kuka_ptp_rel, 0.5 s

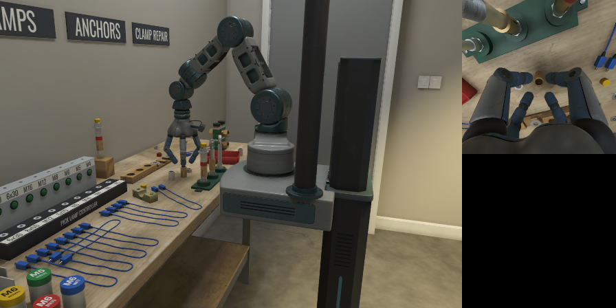R joints 78 -70 23 117 0 40 -33, 438 -210 70, 0 0 -100, 90 43 0, 40, tips 0 -29 157, 30 0 157, 0 30 157, -29 0 157. Torso joints 587. Base. Camera -146 1024 452, 29 -92 -26, -95 -31 1

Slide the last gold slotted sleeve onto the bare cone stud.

PTP_REL {A1 -0.19, A2 0.24, A3 2.47, A4 0.46, A5 -0.01, A6 -2.93, A7 -0.03}
GRIP(40.9)
